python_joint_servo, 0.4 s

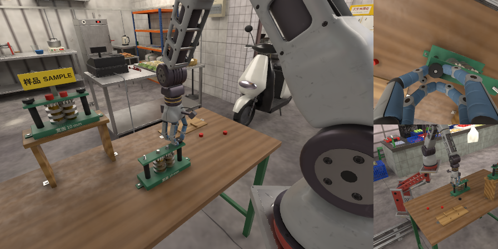R joints 49 33 116 0 30 -112, 580 -372 120, 0 -1 -100, 45 90 -1, 22, tips 18 -19 145, 18 19 146, -18 6 140, -18 -4 141. Torso joints 460. Base. Camera 501 223 516, 5 -87 -49, -100 -5 -2
arm.servo_j([0.855, 0.573, 2.031, -0.006, 0.531, -1.959])
arm.gripper.move(0.022)
arm.move_thumb(0.018, -0.019, 0.145)
arm.move_index(0.018, 0.019, 0.146)
arm.move_middle(-0.018, 0.006, 0.140)
arm.move_ring(-0.018, -0.004, 0.141)
torso.move(0.460)
base.move(0.000, 0.000, 0.000)

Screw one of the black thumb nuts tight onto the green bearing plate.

arm.servo_j([0.882, 0.570, 2.033, -0.013, 0.536, -1.021])
arm.gripper.move(0.008)
arm.move_thumb(0.018, -0.001, 0.139)
arm.move_index(0.018, -0.008, 0.134)
arm.move_middle(-0.018, -0.006, 0.136)
arm.move_ring(-0.018, 0.007, 0.136)
